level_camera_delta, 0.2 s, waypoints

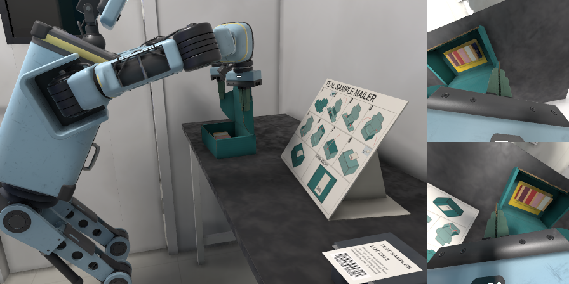R 97 225 1101, 4 100 1, -76 3 64, 2. L 26 225 1348, 5 100 1, 32 -2 95, 2. Base. Camera 1235, -1 30 95, 100 5 0

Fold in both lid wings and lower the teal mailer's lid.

R486503507505533493498 L491503486499466493498 B500500500
